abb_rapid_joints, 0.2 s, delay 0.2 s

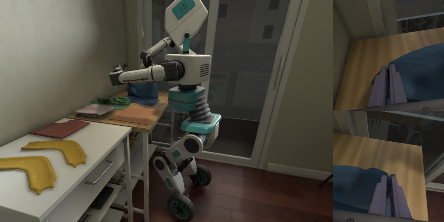R joints 128 1 -118 99 -71 102 -26, 419 -130 934, 20 -64 -74, -95 -30 0, 9. L joints 78 21 -77 70 106 -46 -37, 622 -73 874, 24 -78 -57, -95 -30 0, 6. Torso joints 238. Base. Camera -406 1021 1163, 48 -81 -34, -85 -52 3
T_ROB_R: MoveAbsJ [128.4,1.2,-117.6,99.1,-70.7,101.7,-26.2], vmax, fine, tool0;
T_ROB_R: g_MoveTo 8.5;
T_ROB_L: MoveAbsJ [78.3,21.3,-77.4,70.1,106.3,-45.7,-36.6], vmax, fine, tool0;
T_ROB_L: g_MoveTo 5.7;
Set_torso [238.1];
Set_base [0.0,0.0,0.0];

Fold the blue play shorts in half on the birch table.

T_ROB_R: MoveAbsJ [130.4,-4.6,-123.9,98.8,-72.0,104.4,-26.1], vmax, fine, tool0;
T_ROB_R: g_MoveTo 8.3;
T_ROB_L: MoveAbsJ [74.2,20.6,-74.0,69.7,108.3,-41.4,-42.0], vmax, fine, tool0;
T_ROB_L: g_MoveTo 4.7;
